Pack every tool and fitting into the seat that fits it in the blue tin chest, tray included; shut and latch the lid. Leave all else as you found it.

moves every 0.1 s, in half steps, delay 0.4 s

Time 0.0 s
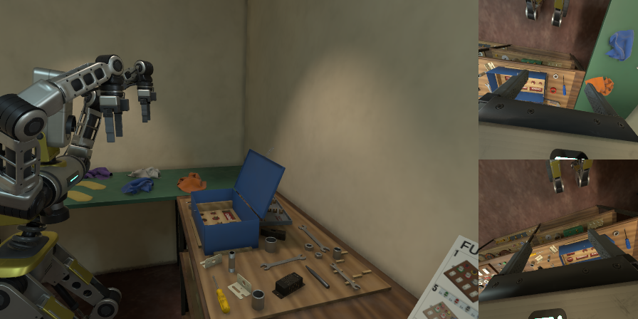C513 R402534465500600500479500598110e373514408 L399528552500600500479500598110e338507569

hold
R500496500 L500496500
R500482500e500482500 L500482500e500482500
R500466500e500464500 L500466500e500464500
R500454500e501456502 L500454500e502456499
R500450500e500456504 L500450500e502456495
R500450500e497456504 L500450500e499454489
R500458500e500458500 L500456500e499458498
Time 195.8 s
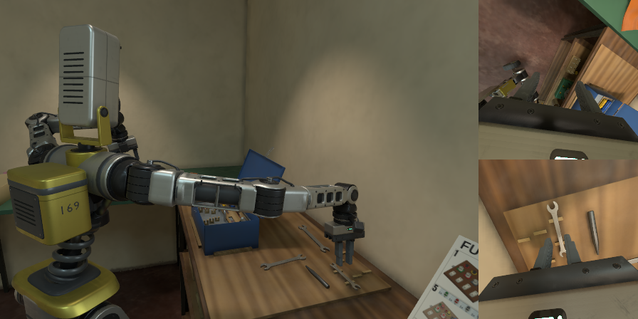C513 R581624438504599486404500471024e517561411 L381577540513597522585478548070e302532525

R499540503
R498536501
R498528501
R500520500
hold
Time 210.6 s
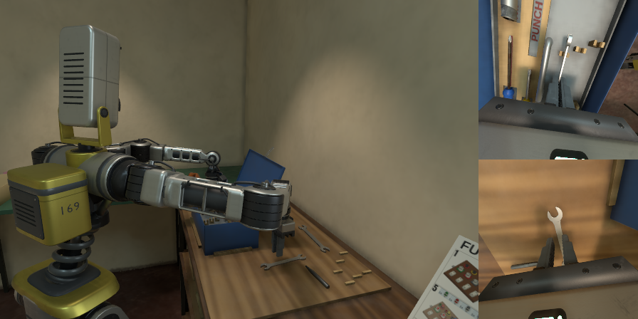C513 R532624452500600500459500591016e511556384 L475616516504599487404500471003e402555518

hold
hold
R500500500500500500517
hold
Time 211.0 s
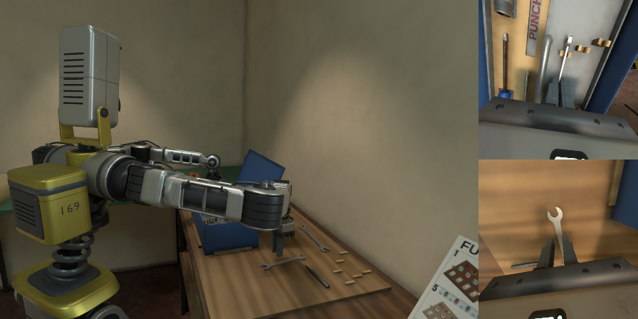C513 R532624452500600500459500591016e511556384 L475619516504599487404500471003e402557518

hold
hold
R501510502
R501524502
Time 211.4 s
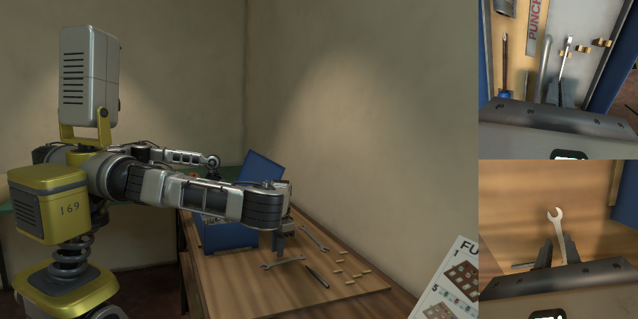C513 R532624452500600500459500591034e511556384 L475619516504599487404500471003e402557518

R498534501
R498538501
R498534501
R500526500
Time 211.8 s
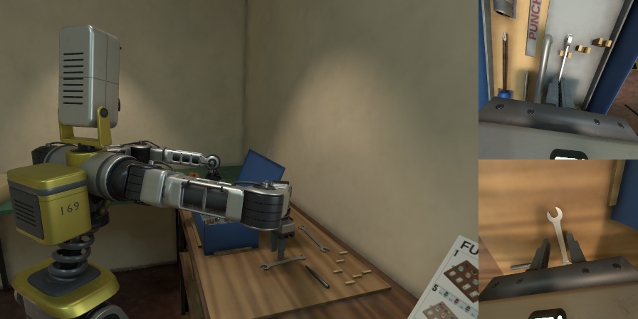C513 R532626453500600500459500591033e511556385 L475619516504599487404500471003e402557518

R501516502
hold
hold
R500500500
